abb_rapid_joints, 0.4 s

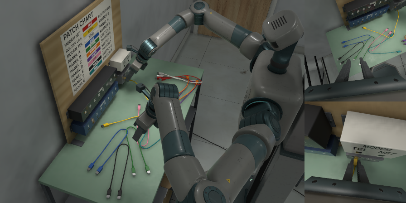R joints 101 33 -114 96 -111 60 -108, 754 -185 72, 47 0 -88, -1 -100 0, 14. L joints 132 72 -108 135 -82 82 -134, 474 335 262, 36 -10 -93, -27 -96 0, 36. Torso joints 633. Base. Camera 210 977 1054, 24 -70 -67, -94 -34 2
T_ROB_R: MoveAbsJ [100.6,32.7,-113.7,95.9,-110.8,60.1,-107.6], vmax, fine, tool0;
T_ROB_R: g_MoveTo 13.8;
T_ROB_L: MoveAbsJ [131.8,72.4,-107.8,134.6,-81.6,82.1,-133.7], vmax, fine, tool0;
T_ROB_L: g_MoveTo 36.0;
Set_torso [633.1];
Set_base [0.0,0.0,0.0];

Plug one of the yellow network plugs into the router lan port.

T_ROB_R: MoveAbsJ [100.2,32.5,-114.0,94.9,-111.8,58.8,-107.8], vmax, fine, tool0;
T_ROB_R: g_MoveTo 0.4;
T_ROB_L: MoveAbsJ [131.6,72.3,-107.8,134.4,-81.7,82.0,-133.8], vmax, fine, tool0;
Set_base [-0.2,0.0,0.0];
